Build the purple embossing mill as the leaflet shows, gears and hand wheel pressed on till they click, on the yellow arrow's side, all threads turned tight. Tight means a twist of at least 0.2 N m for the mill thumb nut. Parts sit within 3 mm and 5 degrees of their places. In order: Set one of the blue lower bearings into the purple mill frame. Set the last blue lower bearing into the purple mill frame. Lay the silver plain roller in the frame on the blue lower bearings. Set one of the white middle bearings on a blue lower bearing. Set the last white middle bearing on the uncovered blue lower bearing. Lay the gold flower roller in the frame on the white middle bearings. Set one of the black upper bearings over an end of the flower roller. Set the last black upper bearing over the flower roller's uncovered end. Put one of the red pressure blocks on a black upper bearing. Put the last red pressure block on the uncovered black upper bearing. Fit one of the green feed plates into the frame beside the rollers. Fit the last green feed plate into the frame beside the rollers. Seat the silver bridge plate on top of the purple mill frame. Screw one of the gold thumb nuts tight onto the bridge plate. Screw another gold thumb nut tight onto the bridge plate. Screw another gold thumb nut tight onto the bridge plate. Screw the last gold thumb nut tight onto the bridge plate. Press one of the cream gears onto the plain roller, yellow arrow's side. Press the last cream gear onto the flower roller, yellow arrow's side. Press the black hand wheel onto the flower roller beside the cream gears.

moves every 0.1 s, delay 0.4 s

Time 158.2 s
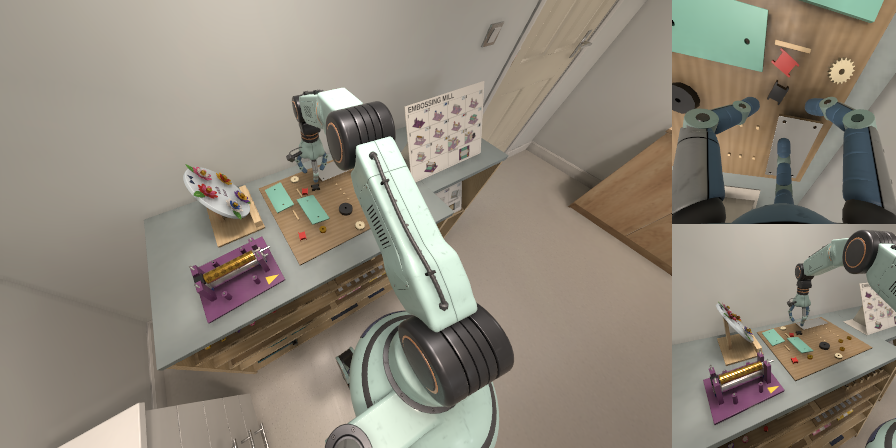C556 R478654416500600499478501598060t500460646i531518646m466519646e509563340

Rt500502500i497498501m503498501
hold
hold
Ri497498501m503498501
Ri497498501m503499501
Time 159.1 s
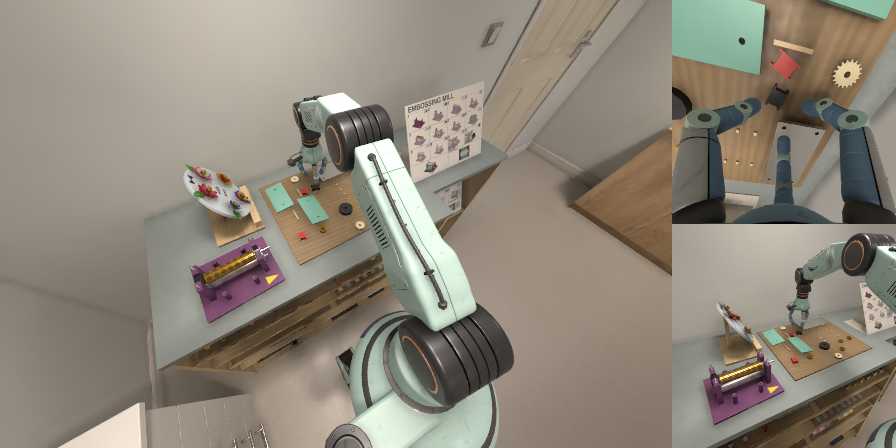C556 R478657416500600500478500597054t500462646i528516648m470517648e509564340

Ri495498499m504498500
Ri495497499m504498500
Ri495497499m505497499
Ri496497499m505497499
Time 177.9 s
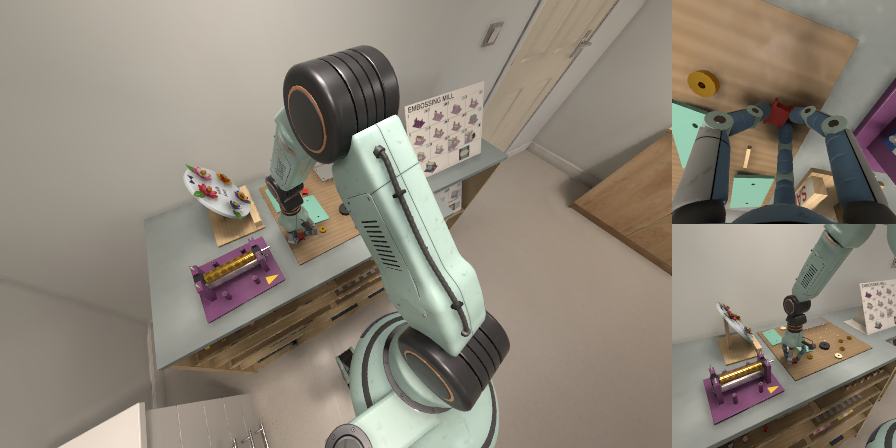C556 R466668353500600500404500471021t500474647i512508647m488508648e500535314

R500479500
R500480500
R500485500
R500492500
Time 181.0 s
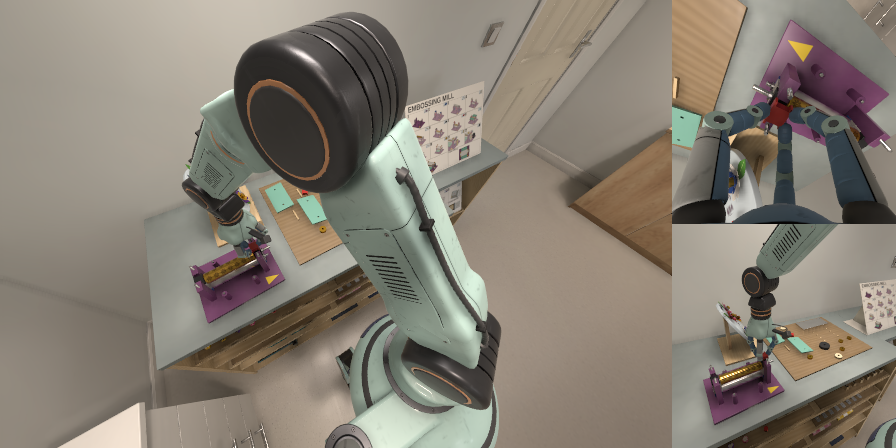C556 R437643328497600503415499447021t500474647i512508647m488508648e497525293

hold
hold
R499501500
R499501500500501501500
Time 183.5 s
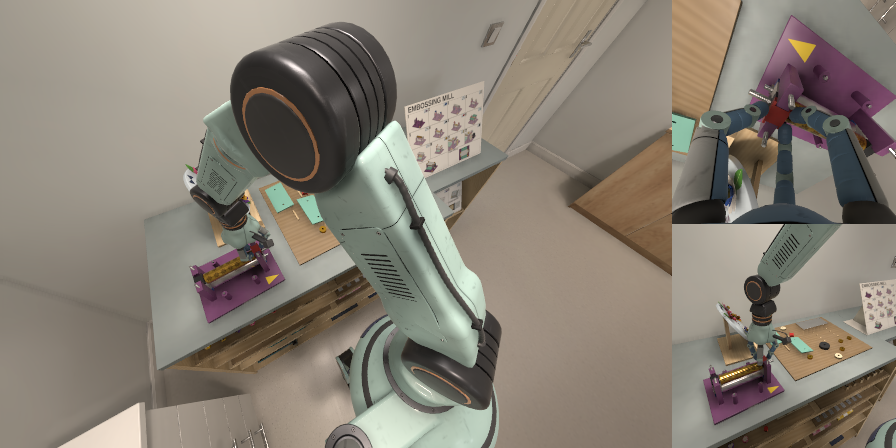C556 R437648329495600503415497447025t500471647i513509647m487509648e495526294

Rm497501499
hold
hold
hold
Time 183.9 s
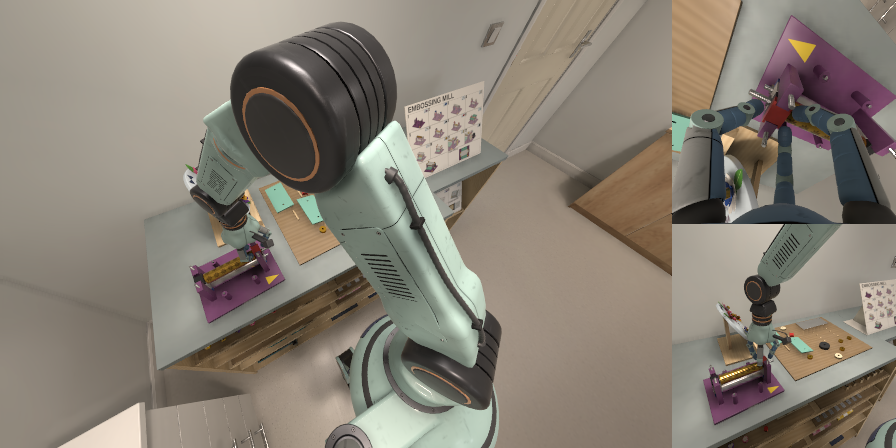C556 R437648329495600503415497447034t500464647i517511647m483511647e495526294

R500489500
R501477502
R505469514500502500500
R510468528500505499500
R514479541499508499500
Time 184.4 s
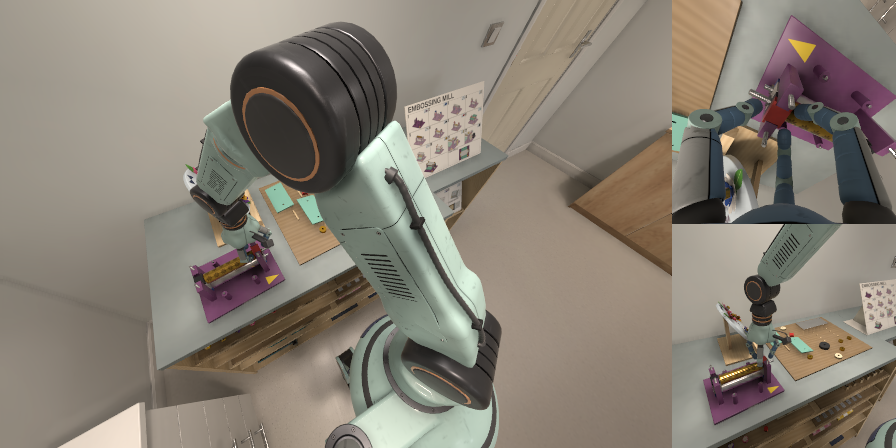C556 R437648329495600503415497447038t500464647i519511647m481512646e495526294

R517491550499510499500
R518498554499510499500
R519499555499510499500
R519500554500510499500
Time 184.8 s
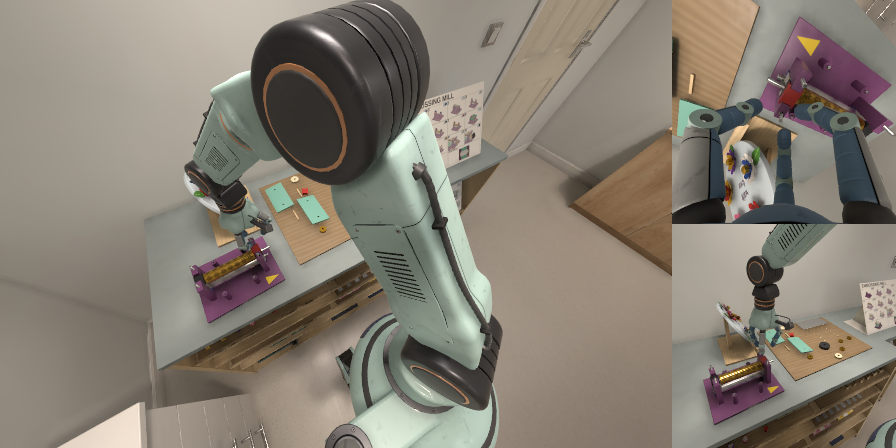C556 R439636335496600503414498450038t500464647i519511647m481512646e501522294

R518501553500510499500
R518501554500510499500
R518500554500510499500
R519501554500511499500
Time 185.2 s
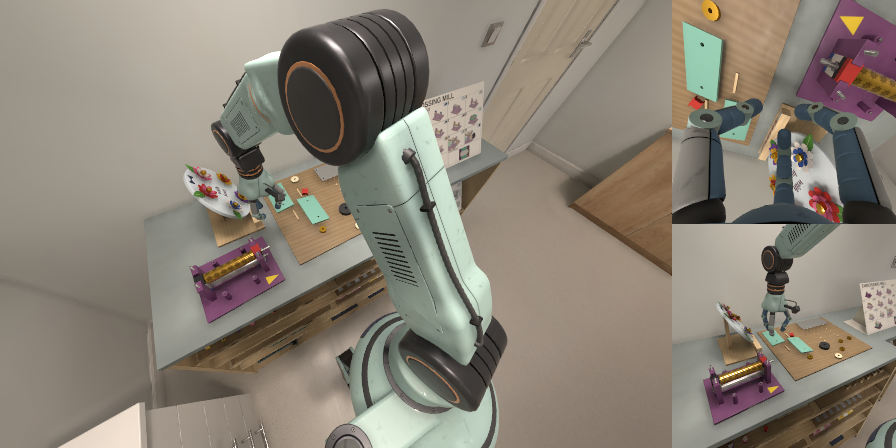C556 R447633358497600501407497464038t500464647i519511647m481512646e503527304

R518506551500510499500
R516519546500509499500
R513533539501507499500
R509541528501505499500
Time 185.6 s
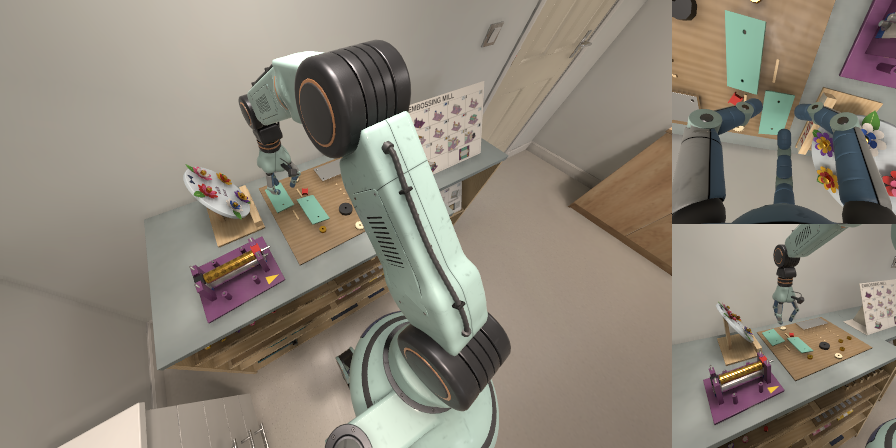C556 R455634379498600500403498476038t500464647i519511647m481512646e503536317

R505542517501503500500
R502534508
R501524502501501500500
R500512500
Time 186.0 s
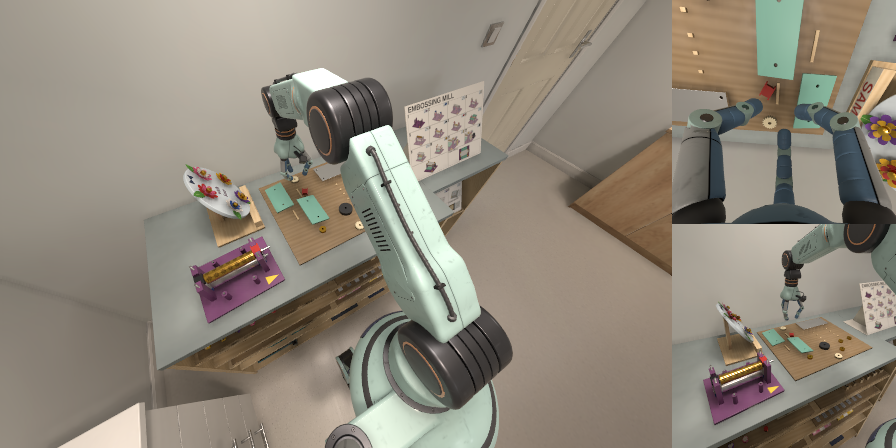C556 R463642402500600499400500492038t500464647i519511647m481512646e503551330

hold
hold
hold
Rt500499500i497498500m503498500
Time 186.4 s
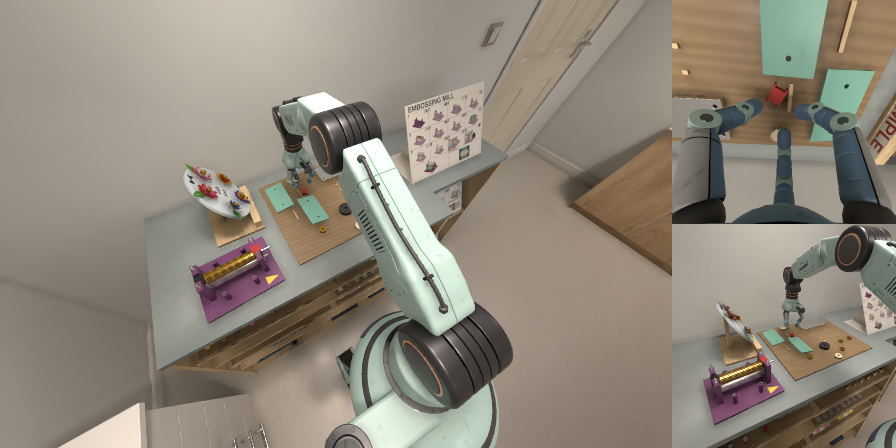C556 R465656407500600500400500495038t500464647i519511647m481512646e502561335

hold
Rt500499500
Ri497498500m503498500
Ri497498500m503498500
Ri497498500
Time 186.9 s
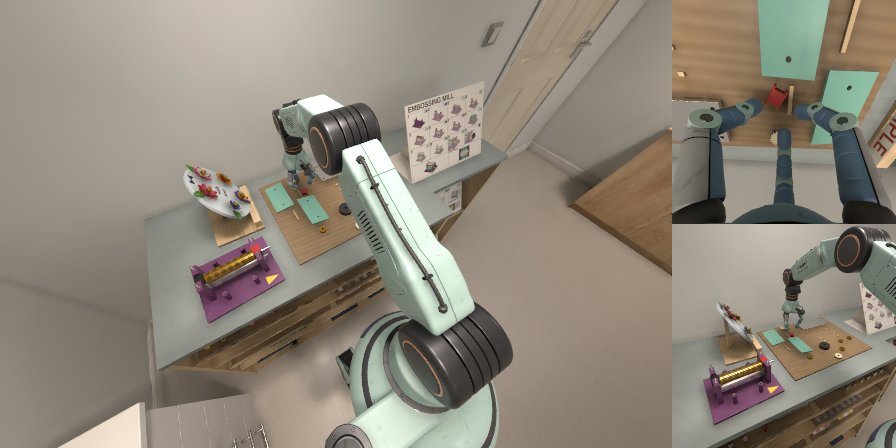C556 R465657407500600500400500495037t500463647i518511647m482511646e502561335

Ri496498500m503498500
Rm503498500
Ri498499500
hold
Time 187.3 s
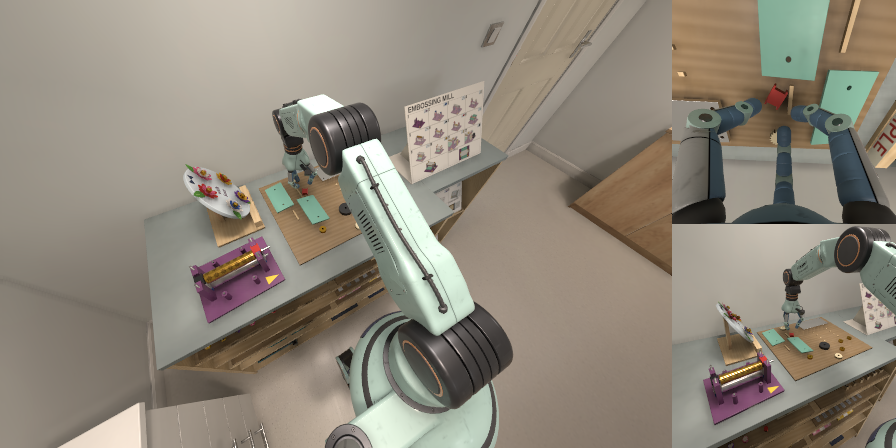C556 R465657407500600500400500495032t500463647i515509647m485509646e502561335

hold
R500508500
R500515501
R500517501
R500515500
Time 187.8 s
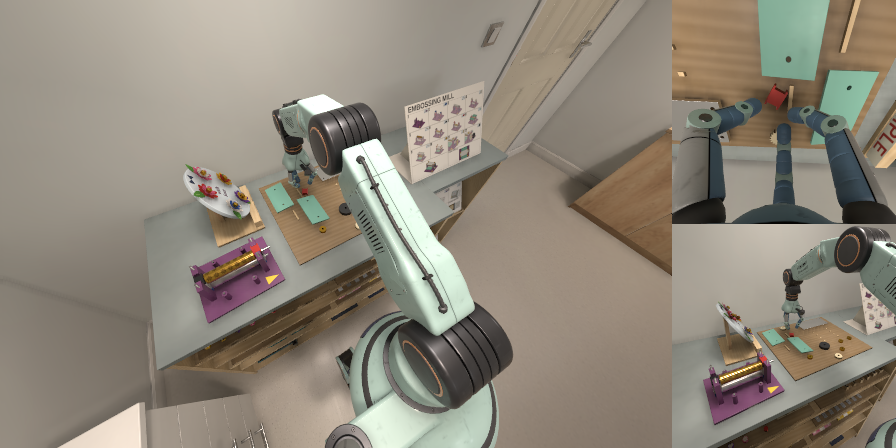C556 R465657407500600500400500495027t500463646i512507647m488507646e502561335

R500514499
R500511500
R500507501
R500504500
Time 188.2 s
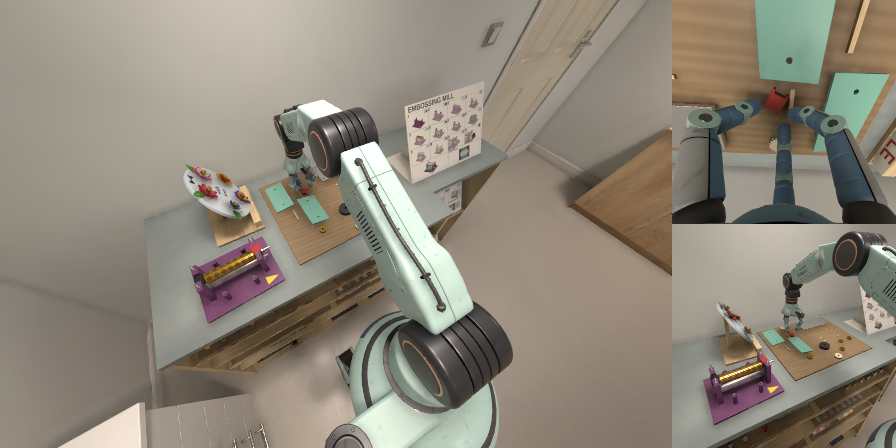C556 R465662407500600500400500495027t500463646i512507647m488507646e502564336

R502502500
R504502501i501500500
R505502502
R505501502i503499501
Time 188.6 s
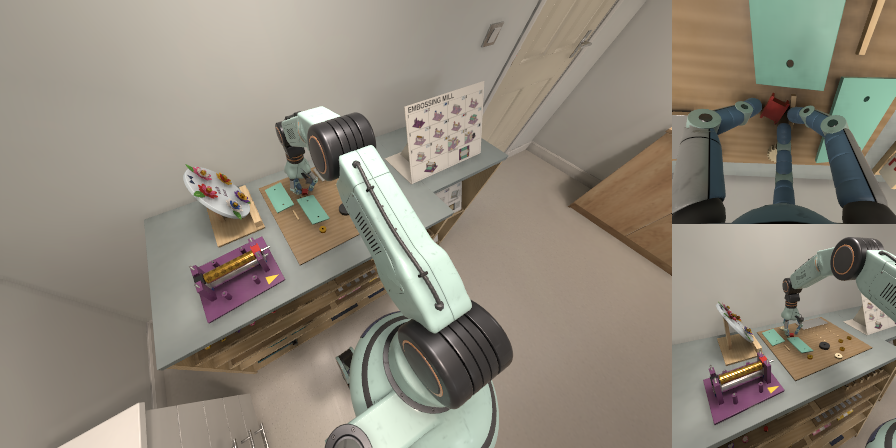C556 R465667407500600500400500495027t500463646i512507647m488507646e501566337

R504501502i504499501
R504500502i502500501
R504500501i499500500
R504500501
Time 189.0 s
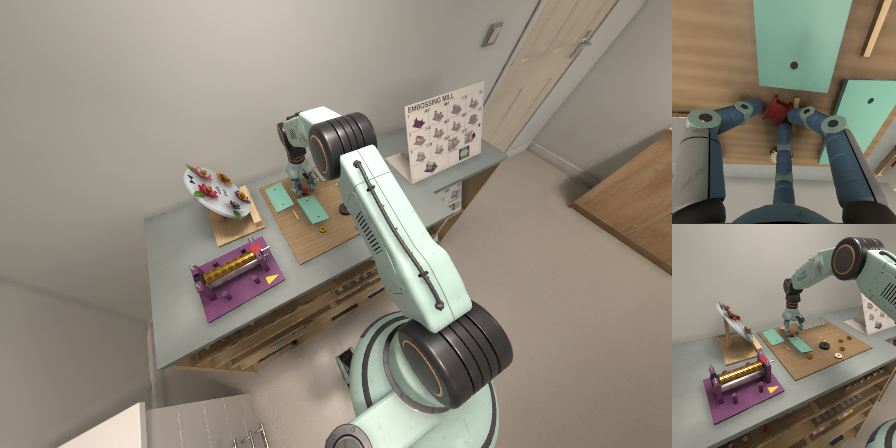C556 R466667407500600500400500495026t500463646i511507646m488507646e502566338

R503501501
R501502501i499500500
R500502500
R500502500
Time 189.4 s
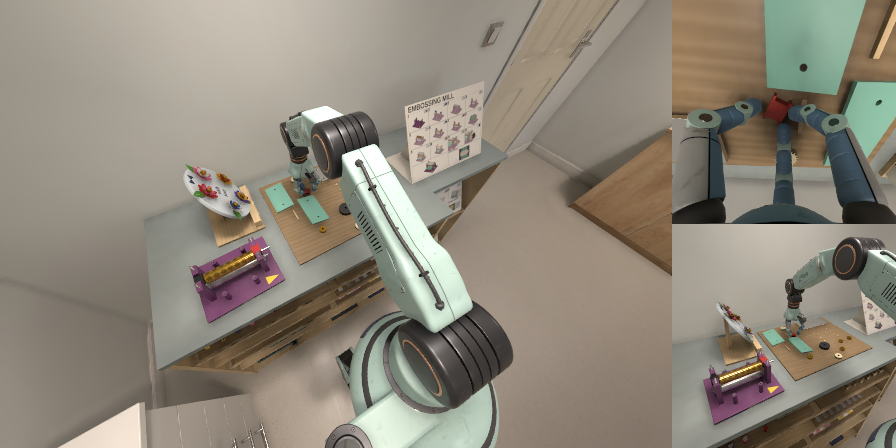C556 R468668408500600500400500495028t500463646i514507647m488507646e503566338

hold
hold
hold
Rt500505501
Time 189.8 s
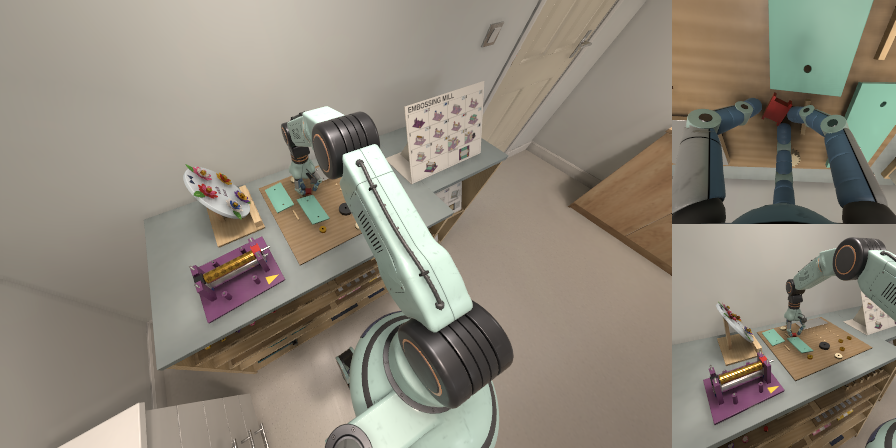C556 R468668408500600500400500495027t500463646i512506647m488507646e503566338

hold
Rt500506500
Rt500507500
Rt500507499
Rt500507499
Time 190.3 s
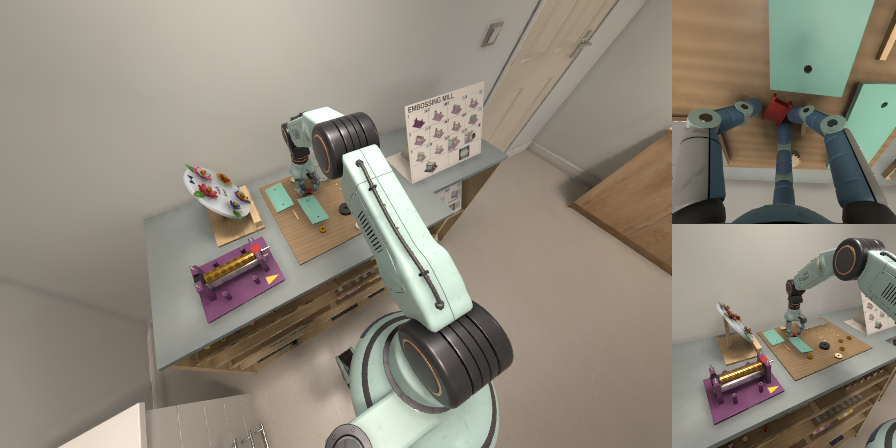C556 R468669408500600500400500495026t500464647i512506647m488507646e503567338

Rt500508498i500500499
Rt500509498i500499499m500498500
Rt500509498i500497499m499496500
Rt500509498i500495499m499494500
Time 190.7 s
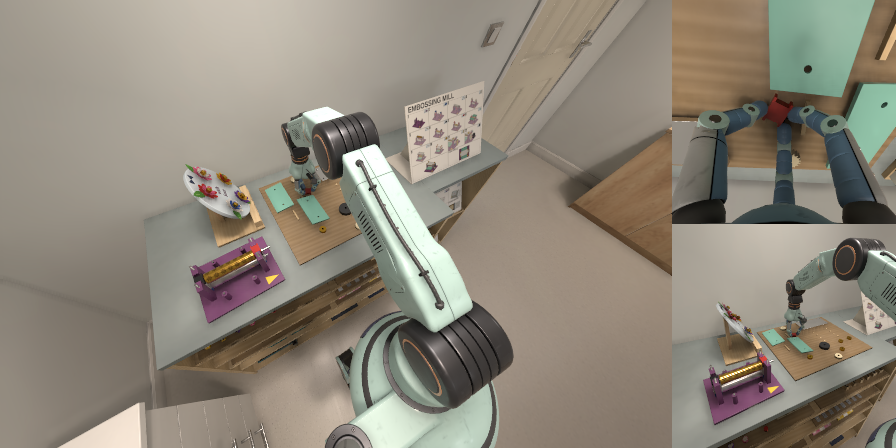C556 R468669408500600500400500495022t500471647i512507647m488507647e503567338

Rt500510497i500493499m500493499
Rt500510496i499493498m501493498
R500500500
R500495500
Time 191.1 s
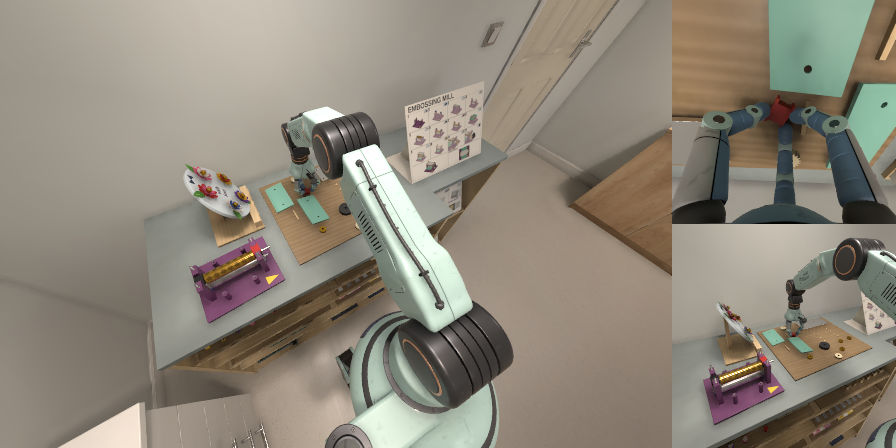C556 R468669408500600500400500495021t500474647i512509647m488509647e503567338

R500489500
R500482500
R500478500
R500481500
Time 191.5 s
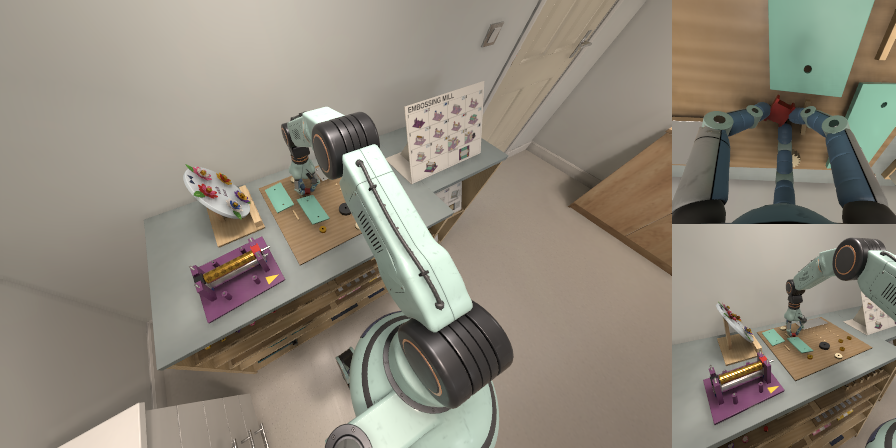C556 R468668408500600500400500495021t500474647i512508647m488508647e503566338

R500485500
R500491500
hold
hold
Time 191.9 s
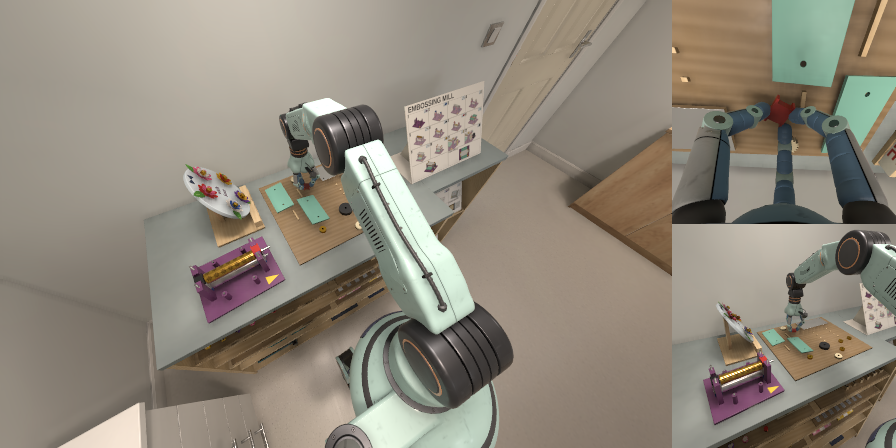C556 R468660408500600500400500495021t500474647i511508646m488508647e504563337

hold
R495495492499505501500
R489488482499513501500
R482482471500521500500
R477480463500527499500
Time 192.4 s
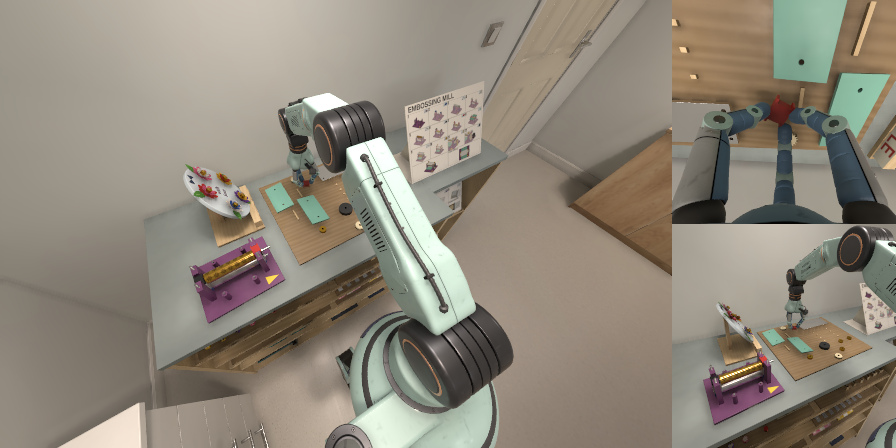C556 R468657408500600500400500495021t500474647i511508646m488508647e504560336

R474477458499531500500
R473476456499533500500
R473477456499533500500
R473477456499533500500
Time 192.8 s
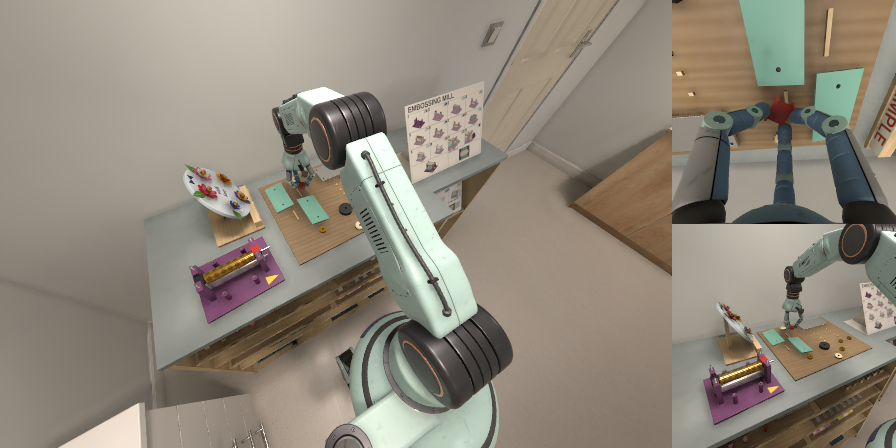C556 R464653401500600500401500514021t500474647i511508646m488508647e502554331

R473476456499533499500
R473476455499534499500
R472480455499534500500
R473485456499533500500
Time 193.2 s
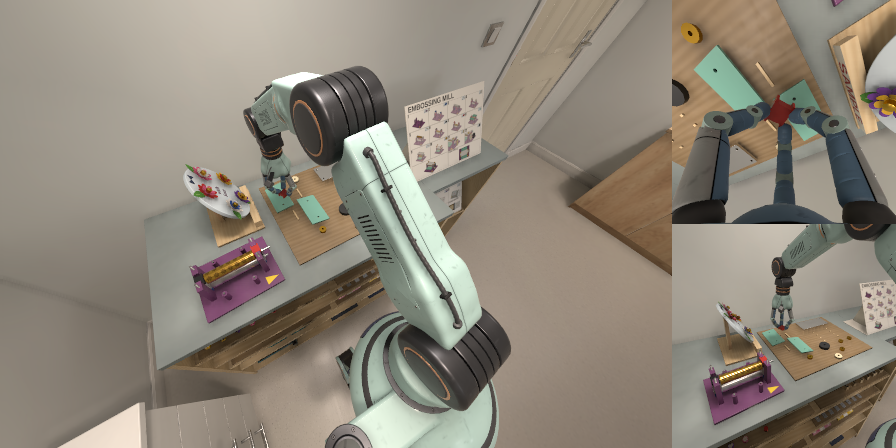C556 R453644384500600500416500554021t500474647i511508646m488508647e499541319

R473493456499533500500
R473499456499533500500
R473503456499534500500
R472503456500534500500
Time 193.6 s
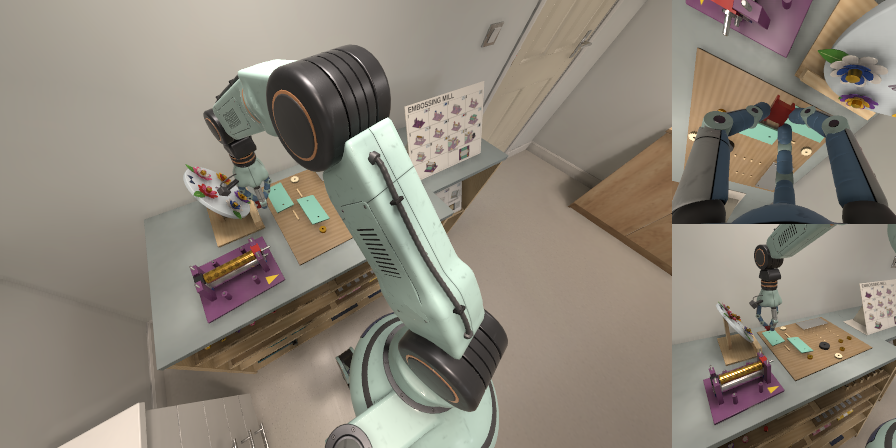C556 R441634365501600500453500588021t500474647i511508646m488508647e496533308

R473504456500533500500
R473505456499533500500
R473505456499534500500
R473504456500534499500
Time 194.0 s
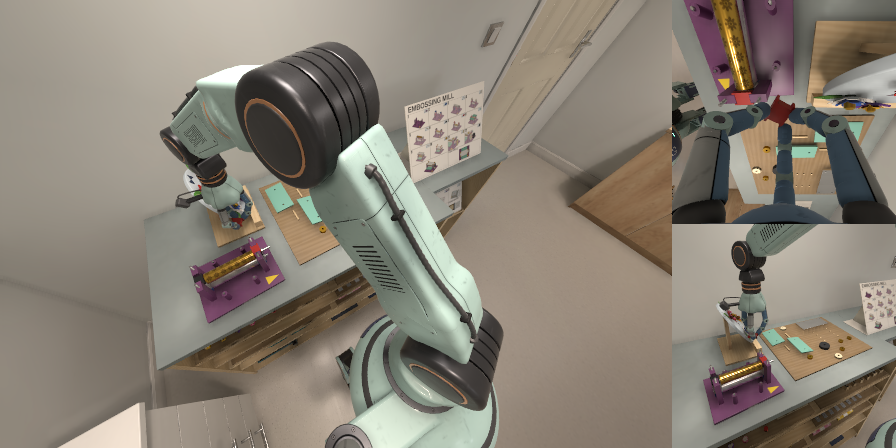C556 R428631343501600499508501600021t500474647i511508646m488508647e492531299

R474504459500531499500
R478505465499527500500
R486512477499518500500
R493518490500508501500
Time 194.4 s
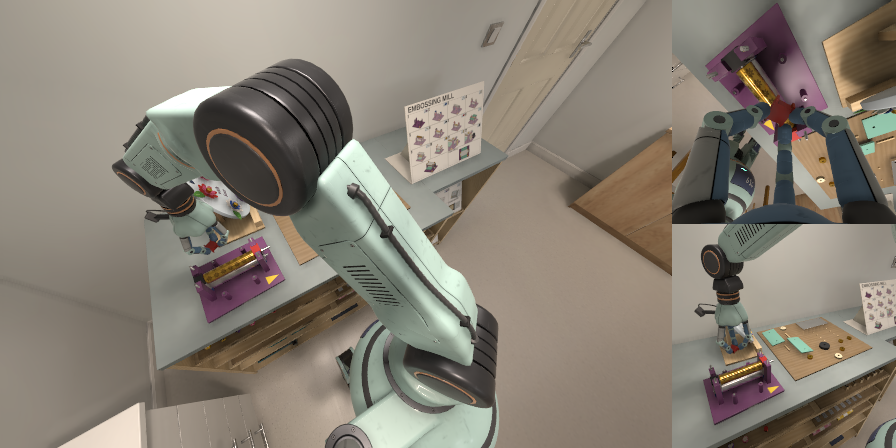C556 R415633323501600499556500583021t500474647i511508646m488508647e486532292

R498520497
R500517500
R500510500
hold
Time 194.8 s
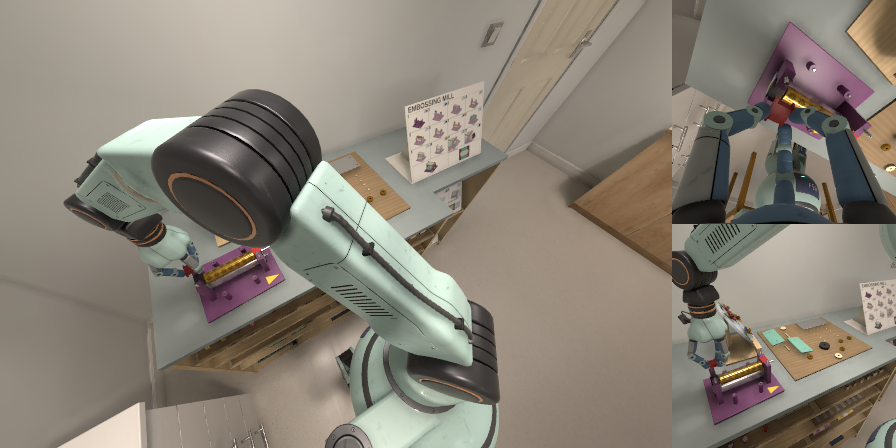C556 R406636309502600498583499556021t500474647i511508646m488508647e480535286

hold
hold
hold
R500503500499501499500
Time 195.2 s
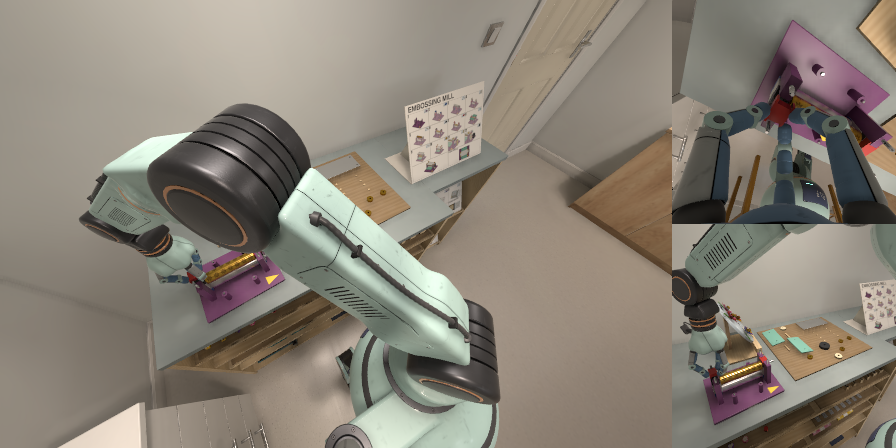C556 R406644308501600498584500554021t500474647i511508646m488508647e477538286

R500506500498501498500
R500504500
R500501500
hold
hold
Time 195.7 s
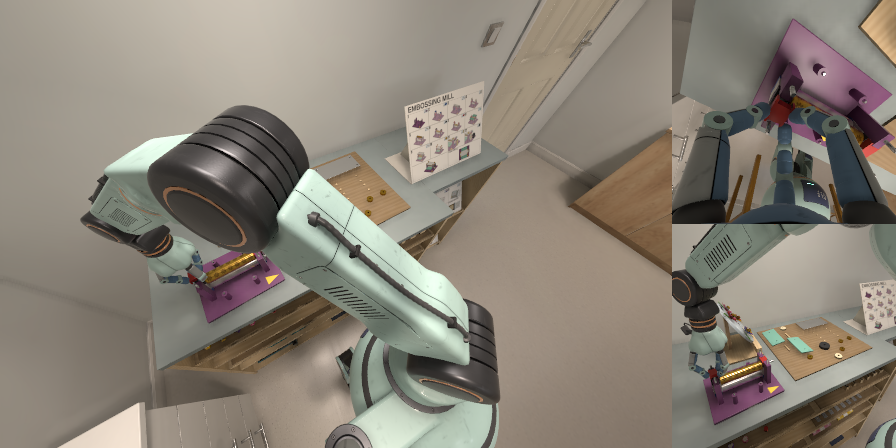C556 R406644307502600497585500553021t500474647i511508646m488508647e477538287

hold
R500500500499499500500
hold
R500502500
R500503500
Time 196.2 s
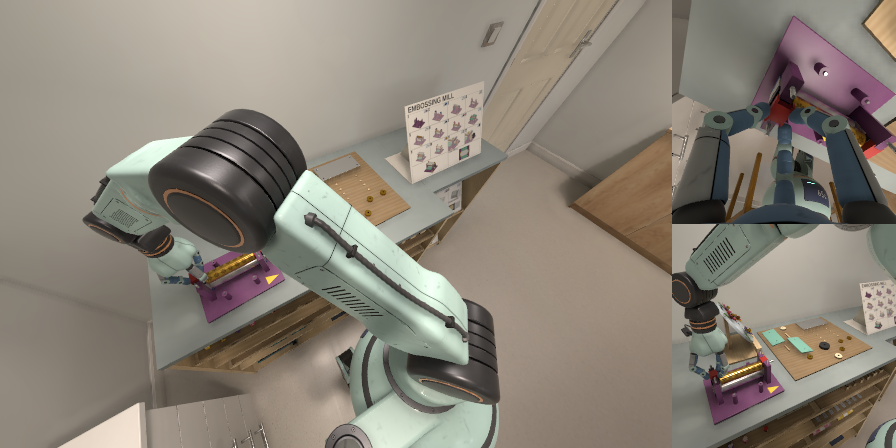C556 R406645307503600497585499553021t500474647i511508646m488508647e476539287

R500504500
R500505500
hold
hold
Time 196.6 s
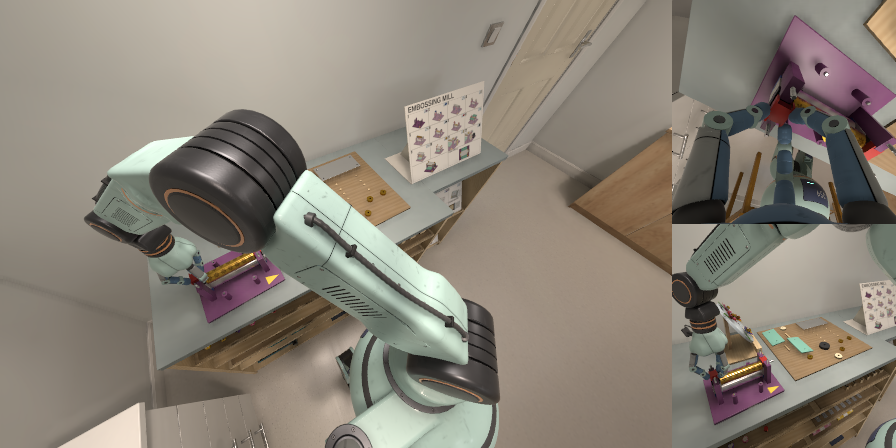C556 R406646307503600496584500554021t500474647i511508646m488508647e476539287

hold
hold
hold
R500502499
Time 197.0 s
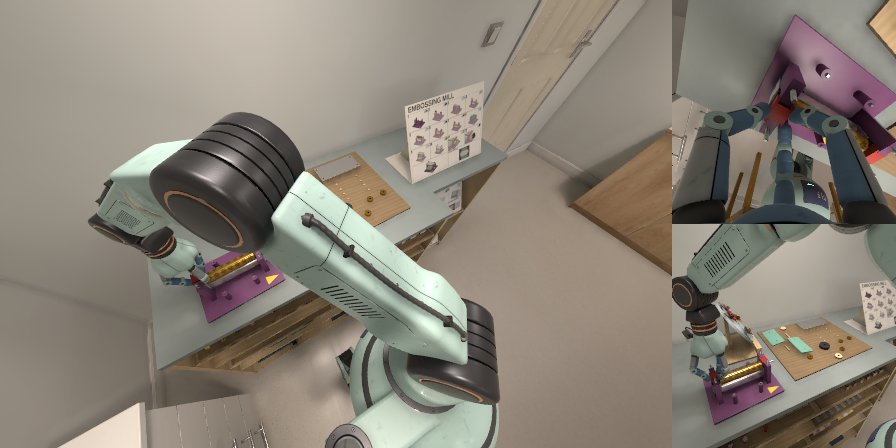C556 R406647307503600496584500554021t500474647i511508646m488508647e475540287

R500504499
R500504500
R500502500501500500500
hold
Rt500503499i500495499m500498499
Rt500495499i503502500m496501500
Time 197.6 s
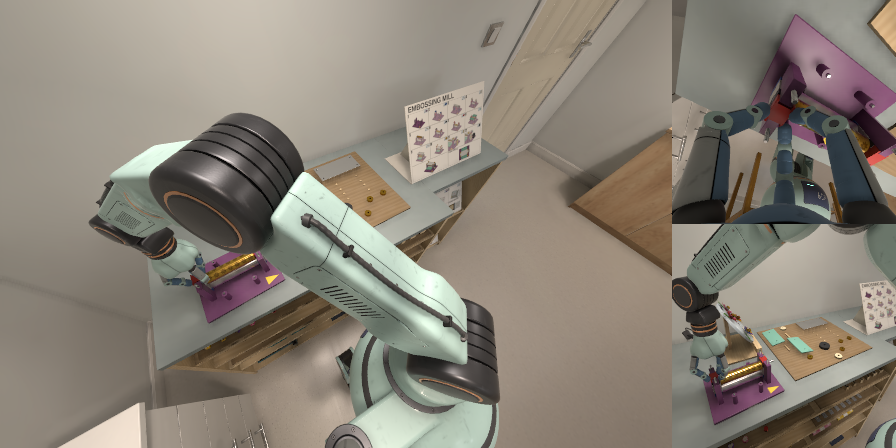C556 R406648307503600496584500554021t500474647i512508646m488508647e475540287

Rt500497499
Rt500496499m496501500
Rt500494500i503502500m497502500
Rt500492500i504502500m497503500
